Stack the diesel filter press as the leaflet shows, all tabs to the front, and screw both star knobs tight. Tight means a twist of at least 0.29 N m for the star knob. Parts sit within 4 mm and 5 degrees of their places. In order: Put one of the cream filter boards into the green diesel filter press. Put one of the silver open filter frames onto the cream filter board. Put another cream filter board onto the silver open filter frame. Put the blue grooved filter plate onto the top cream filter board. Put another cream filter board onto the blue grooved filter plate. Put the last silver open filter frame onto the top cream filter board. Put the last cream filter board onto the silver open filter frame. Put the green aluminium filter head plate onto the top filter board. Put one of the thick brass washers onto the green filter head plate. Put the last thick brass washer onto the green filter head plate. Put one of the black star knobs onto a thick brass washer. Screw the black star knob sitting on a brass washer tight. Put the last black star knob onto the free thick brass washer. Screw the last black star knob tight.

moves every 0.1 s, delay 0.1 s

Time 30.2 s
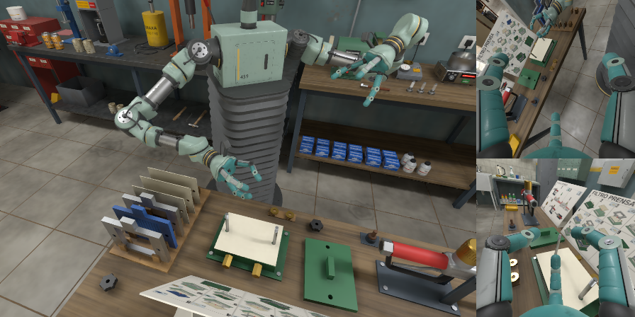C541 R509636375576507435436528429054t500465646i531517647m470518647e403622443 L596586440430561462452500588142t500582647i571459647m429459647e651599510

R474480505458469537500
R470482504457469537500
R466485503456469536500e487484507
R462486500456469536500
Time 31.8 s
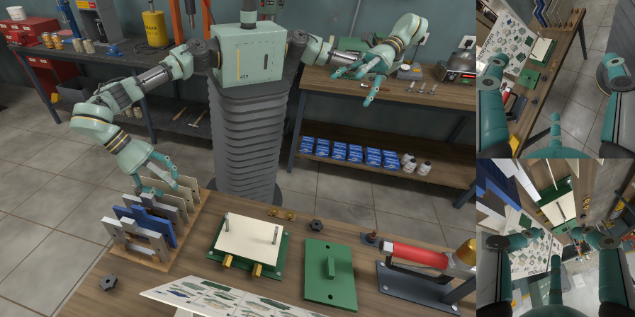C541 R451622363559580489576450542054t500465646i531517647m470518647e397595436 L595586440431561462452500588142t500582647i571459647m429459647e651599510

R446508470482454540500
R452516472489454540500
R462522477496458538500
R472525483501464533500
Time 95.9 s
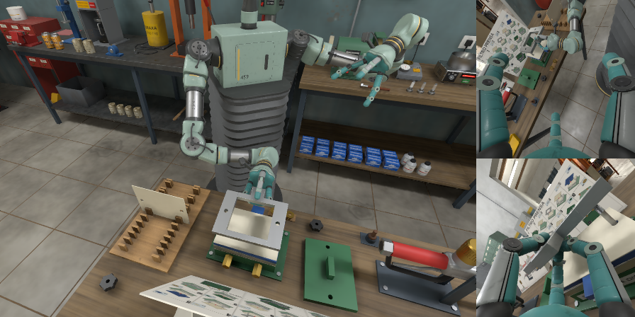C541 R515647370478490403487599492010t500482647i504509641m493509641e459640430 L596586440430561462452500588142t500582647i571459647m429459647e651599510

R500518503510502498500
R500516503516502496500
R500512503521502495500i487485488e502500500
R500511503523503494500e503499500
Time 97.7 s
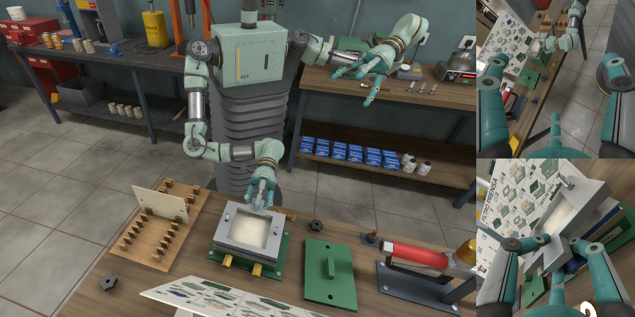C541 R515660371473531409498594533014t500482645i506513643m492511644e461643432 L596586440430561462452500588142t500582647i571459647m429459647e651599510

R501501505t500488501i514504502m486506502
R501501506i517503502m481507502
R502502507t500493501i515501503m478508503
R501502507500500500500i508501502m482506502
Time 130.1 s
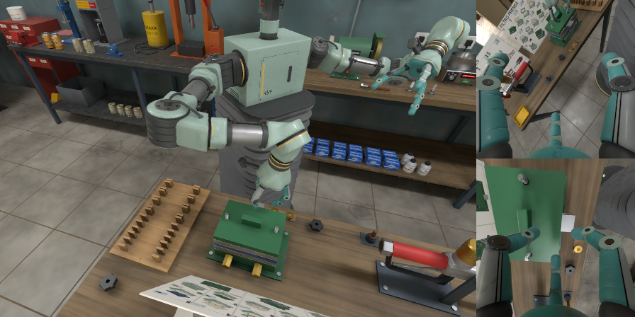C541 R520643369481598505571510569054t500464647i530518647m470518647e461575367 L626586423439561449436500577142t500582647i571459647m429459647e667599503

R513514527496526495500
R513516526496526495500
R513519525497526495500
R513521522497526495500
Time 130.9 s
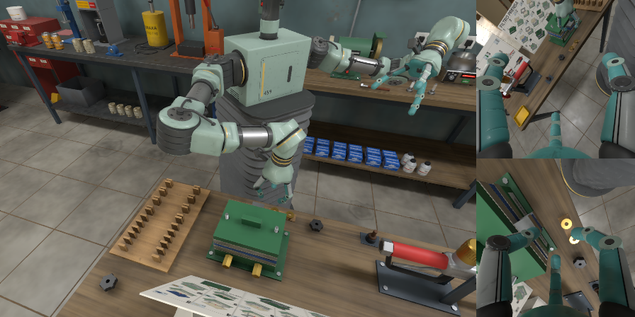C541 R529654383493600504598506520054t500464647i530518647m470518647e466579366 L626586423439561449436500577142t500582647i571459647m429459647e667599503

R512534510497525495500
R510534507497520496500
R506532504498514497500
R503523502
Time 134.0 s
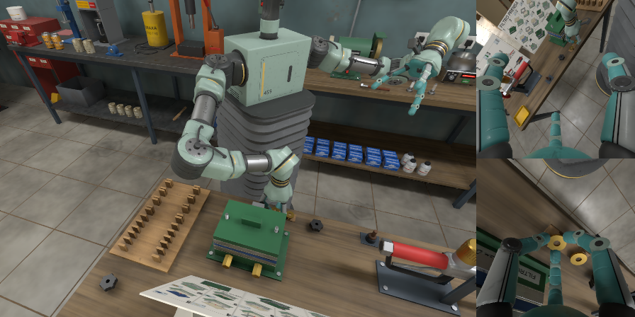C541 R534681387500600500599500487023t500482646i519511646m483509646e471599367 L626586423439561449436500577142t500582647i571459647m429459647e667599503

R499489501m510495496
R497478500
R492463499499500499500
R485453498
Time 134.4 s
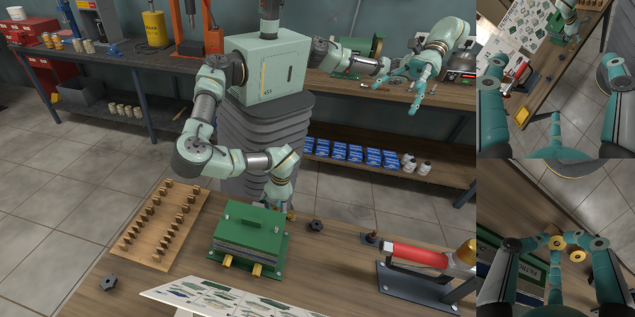C541 R534678387500600500599500487023t500482646i519511646m483509646e471598367 L626586423439561449436500577142t500582647i571459647m429459647e667599503

R477447495
R470444492
R464445487
R459448482
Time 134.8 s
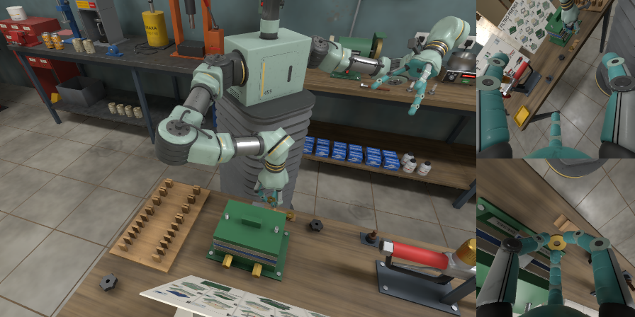C541 R527662385501600499599499487023t500482646i519511646m483509646e463587367 L626586423439561449436500577142t500582647i571459647m429459647e667599503

R455454477
R452460473
R450467469
R449473465501499501500
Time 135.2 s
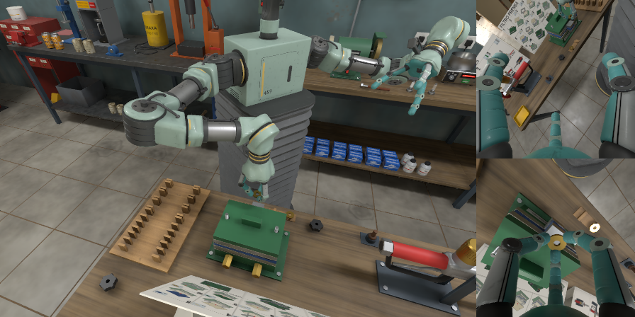C541 R514648378501600499599499487023t500482646i519511646m483509646e446577372 L626586423439561449436500577142t500582647i571459647m429459647e667599503

R449481462
R451488461
R459497466
R469503474
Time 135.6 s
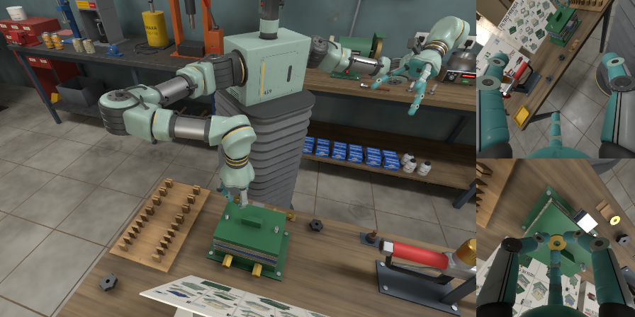C541 R498642366501600500599499488023t500482646i519511646m483509646e431576381 L626586423439561449436500577142t500582647i571459647m429459647e667599503

R482505485
hold
R497500498i489493495m511496495
hold
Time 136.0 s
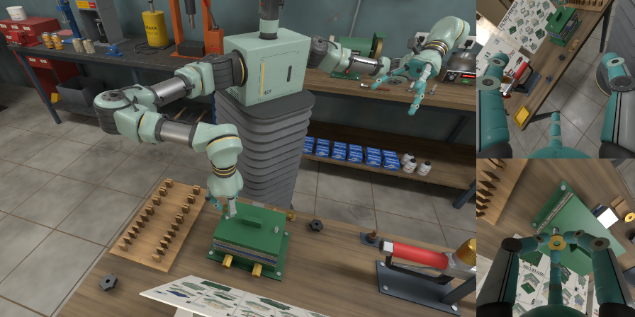C541 R492644361500600500599500488023t500482646i519511646m483509646e426578384 L626586423439561449436500577142t500582647i571459647m429459647e667599503

hold
R499507500
R499514500
R499518500
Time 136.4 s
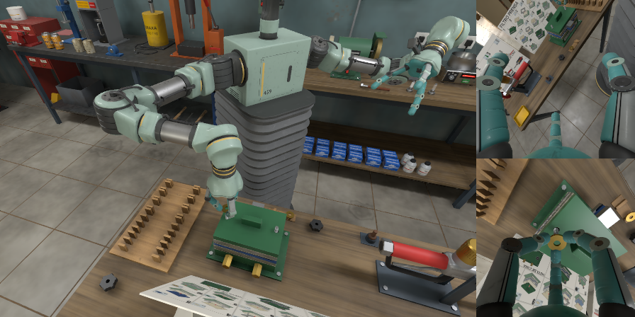C541 R492644360500600500599500488023t500482646i519510646m484510646e426578384 L626586423439561449436500577142t500582647i571459647m429459647e667599503

R499517500
R499515500
R499514501
R500510501
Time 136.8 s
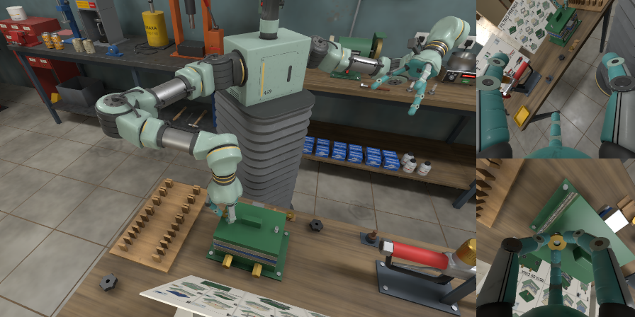C541 R492650360500600500599500488023t500482646i519510646m484510646e426580384 L626586423439561449436500577142t500582647i571459647m429459647e667599503

hold
R500501501
hold
hold
Ri488494495m509495496
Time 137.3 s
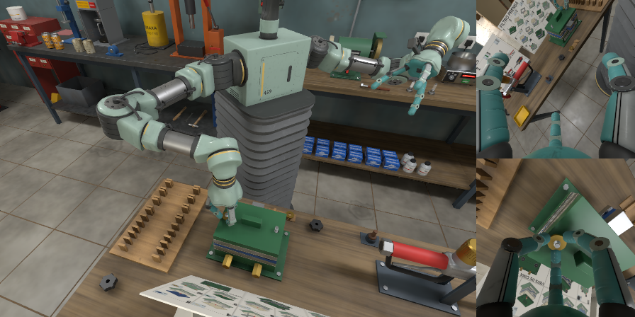C541 R492653360500600500599500488023t500482646i519510646m484510646e426581384 L626586423439561449436500577142t500582647i571459647m429459647e667599503

Rt500506498i491496497m507496497
Rt500502499i497498499m502499499
R500497501t500499500i501500500m500501500
R500495501t500498500i502501500m498501500
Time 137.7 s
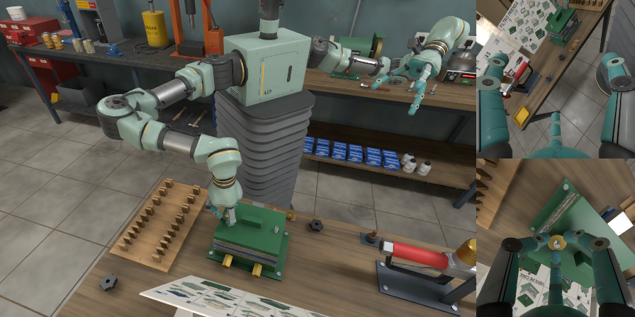C541 R492653360500600500599500488024t500481646i520511647m483510646e426581384 L626586423439561449436500577142t500582647i571459647m429459647e667599503

R500491501t500497500i503501500m498502500
R501482502t500496500i503502500m497502500
R504472504t500487500i509506500m490506500
R518467513t500487500m489506500
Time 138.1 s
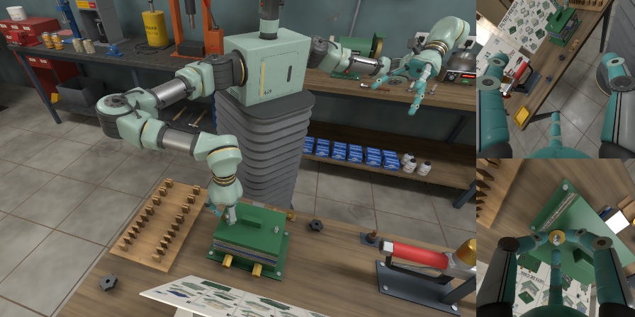C541 R492650360500600500599500488032t500477646i523513647m480512647e426580384 L626586423439561449436500577142t500582647i571459647m429459647e667599503

R534470524
R549482532500500500500
R558495535
R561508535500501500500m499500500
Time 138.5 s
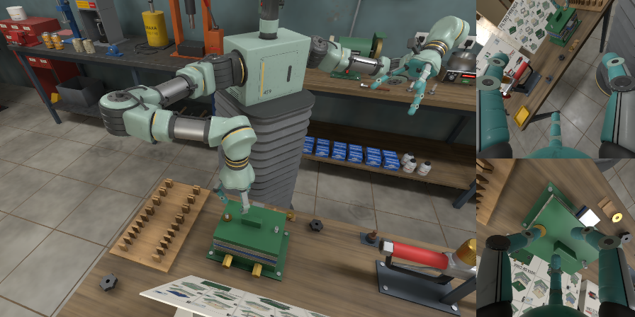C541 R502642367500600500599500488053t500465646i530518647m471518647e431576380 L626586423439561449436500577142t500582647i571459647m429459647e667599503

R562518533
R561526530
R560532527
R558537523
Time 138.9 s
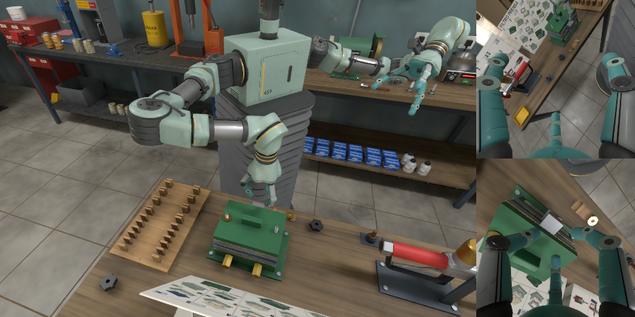C541 R522647376500600500599500487054t500465646i530518647m470517647e450576371 L626586423439561449436500577142t500582647i571459647m429459647e667599503

R556541519
R553543515
R549543511
R536539507
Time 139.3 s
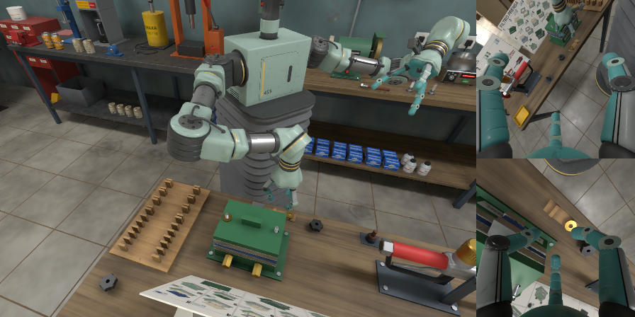C541 R540660381500600500599500487054t500465646i530518647m470517647e471583365 L626586423439561449436500577142t500582647i571459647m429459647e667599503

R523533504
R510521502
R503511501
hold
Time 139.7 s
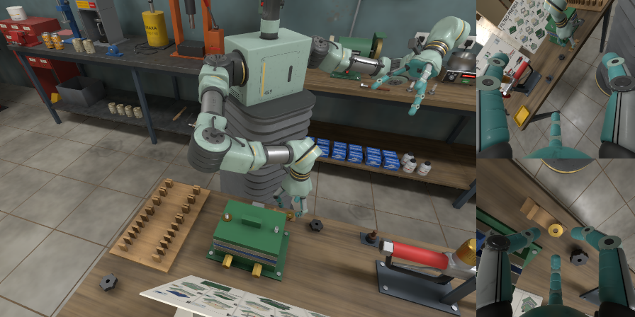C541 R548670383500600500599500487054t500465646i530518647m470517647e482591365 L627586423439561449436500577142t500582647i571459647m429459647e667599503

hold
hold
R499510499t500504500i496497500m504498500
R499520499t500505500i495497500
R499528499i495497500m504497500
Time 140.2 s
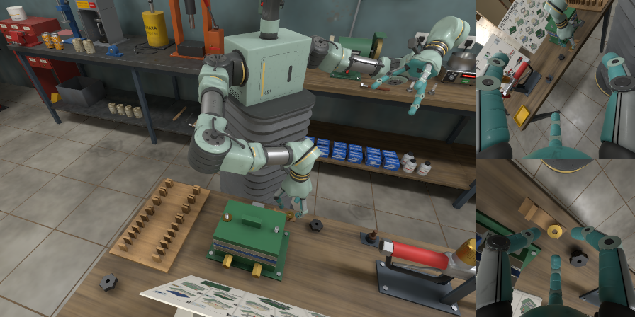C541 R548671383500600500599500487052t500466646i530517647m471517647e482592365 L626586423439561449436500577142t500582647i571459647m429459647e667599503

R499528500t500505500i495497500m504497500
R499520500t500504500i495497500m504497500
Rt500505500i495497500m504498500
Rt500504500i495497499m504498500
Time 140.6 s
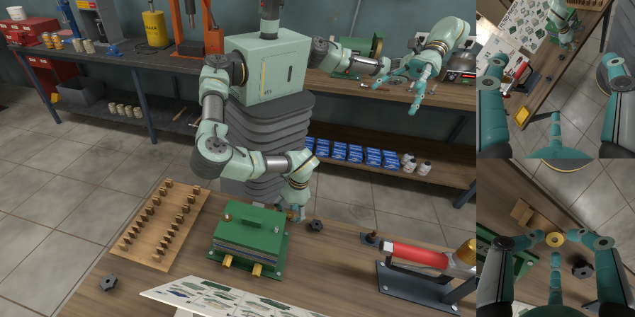C541 R548680382500600500599500487039t500473646i523513647m476514647e483599366 L626586423439561449436500577142t500582647i571459647m429459647e667599503

Rt500504500i495497499m504498500
Rt500504500i495497500m504498500
Rt500505500i498499500m504498500
Rt500505500i501500500m504498500
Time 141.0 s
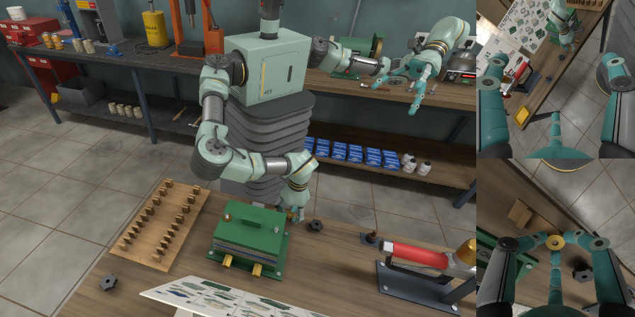C541 R548681382500600500599500487029t500478646i519511647m480511647e483599366 L626586423439561449436500577142t500582647i571459647m429459647e667599503

Rt500499500m502499500
Rt500502499i493496498m504497498
Rt500505497i488493495m507496496
Ri489494496m507496496
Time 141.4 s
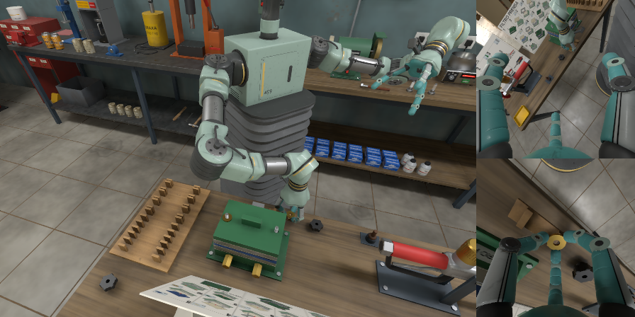C541 R548681382500600500599500487026t500479647i519511647m482510647e483599366 L626586423439561449436500577142t500582647i571459647m429459647e667599503

Ri491495496
hold
hold
R498490500
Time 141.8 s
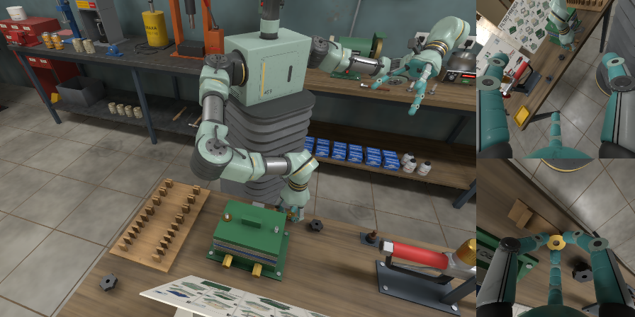C541 R548681382500600500599500487024t500480646i518510647m483509646e483599366 L626586423439561449436500577142t500582647i571459647m429459647e667599503

R497479498500499500500
R494464492500497500500
R491454487501494501500
R488445482501491501500
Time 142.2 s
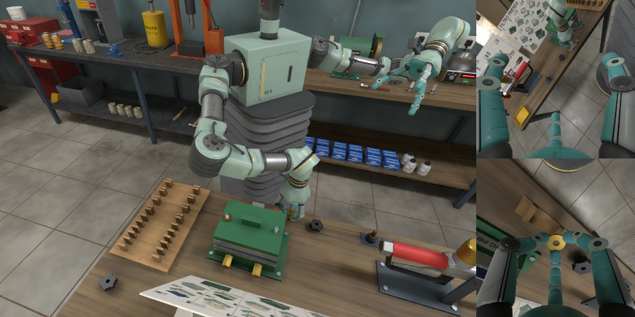C541 R547675381500600500599500488024t500480646i518510647m483509646e482596365 L626586423439561449436500577142t500582647i571459647m429459647e667599503

R485441478502489501500
R482440475501487501500
R479443471501486501500t500505498i490494495m507498497
R476451463501486501500
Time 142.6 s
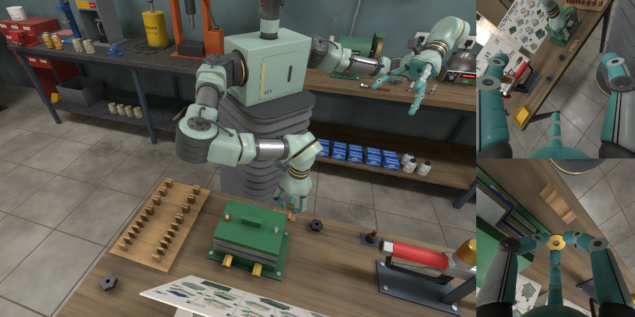C541 R543657374499600501600501500024t500480646i518510647m483509646e476584365 L626586423439561449436500577142t500582647i571459647m429459647e667599503

R472462455500486500500
R470472449499487499500
R470480448499489499500
R474488455499491499500
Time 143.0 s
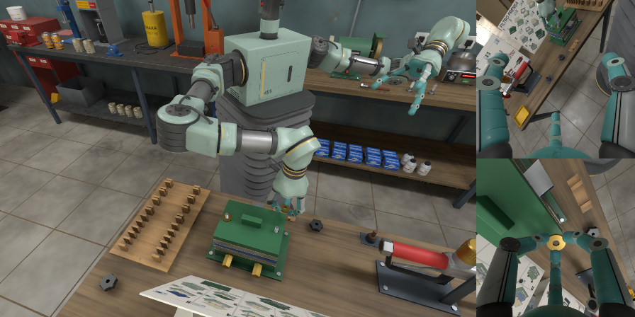C541 R534645360499600501599501515024t500480646i518510647m483509646e466577366 L626586423439561449436500577142t500582647i571459647m429459647e667599503

R481494466499494499500
R488498480
R494499490499498500500
hold
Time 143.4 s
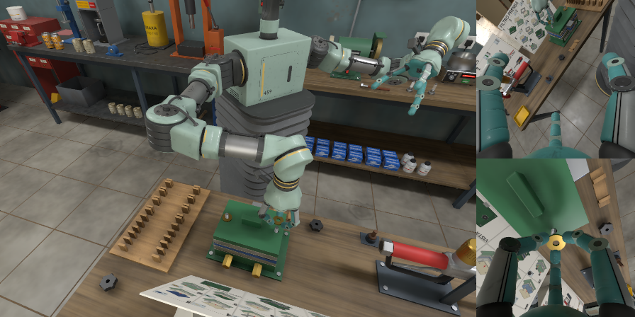C541 R528644350500600500598500522024t500480646i518510647m483509646e460577367 L626586423439561449436500577142t500582647i571459647m429459647e667599503

hold
hold
hold
R500507501i491494496m507498498
R500514500
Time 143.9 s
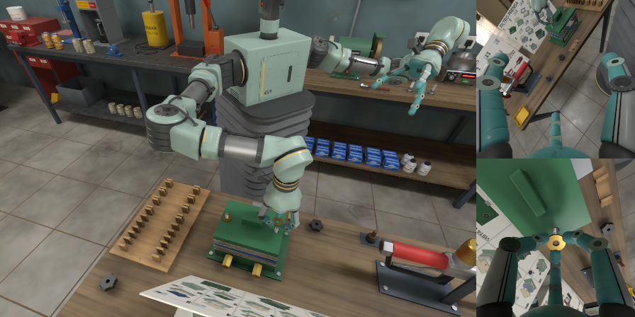C541 R528644349500600500597500522024t500480646i518510647m483509646e460577367 L626586423439561449436500577142t500582647i571459647m429459647e667599503

R500519500
R499518500
R499516501
R499514501
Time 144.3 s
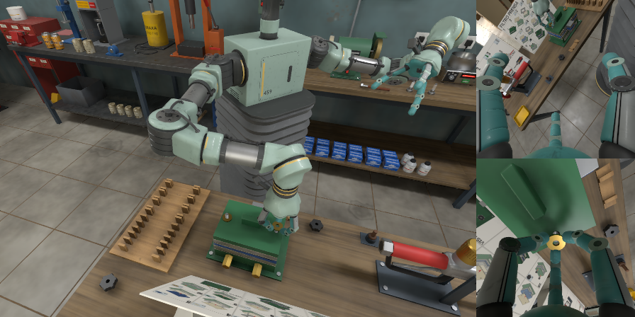C541 R528649349500600500597500522024t500480646i518510647m483510646e461580367 L626586423439561449436500577142t500582647i571459647m429459647e667599503

R499510501
hold
hold
hold
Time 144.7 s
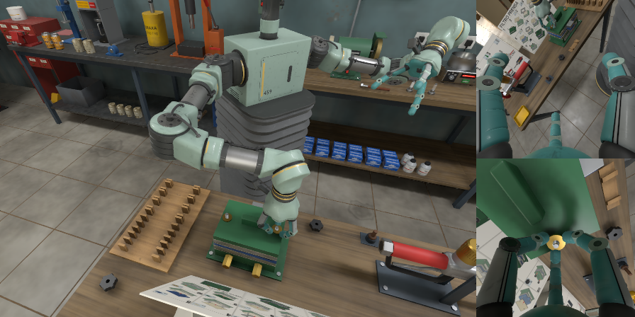C541 R528653349500600500597500522024t500480646i518510647m483510646e461583367 L626586423439561449436500577142t500582647i571459647m429459647e667599503

hold
R499498501t500502499i495497498m503499499
R499497501t500499500i499500500m501500500
R499495501t500499500i501501500m499501500
R499492501t500498500i502501500m498502500
R500485501500497500500t500496500i503502500m496502500
R502479501500493500500t500492500i507504499m493504500
